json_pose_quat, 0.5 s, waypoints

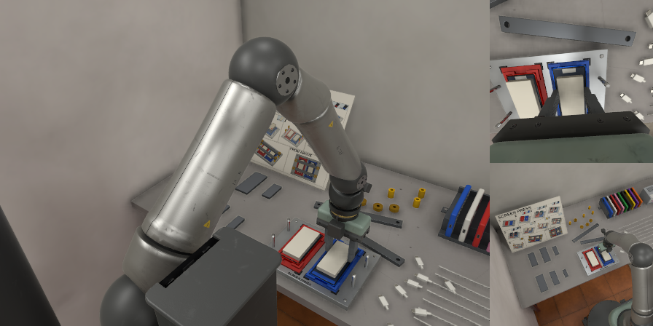R -49 -478 47, 0 0 -100, -100 1 0, 47. Camera -318 177 757, 54 -64 -55, -79 -62 -5
{"arm": {"position": [-0.049, -0.478, 0.047], "rotation": [0.000, 0.705, -0.709, 0.000], "gripper": 0.047}}

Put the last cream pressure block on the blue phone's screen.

{"arm": {"position": [-0.049, -0.478, 0.044], "gripper": 0.043}}
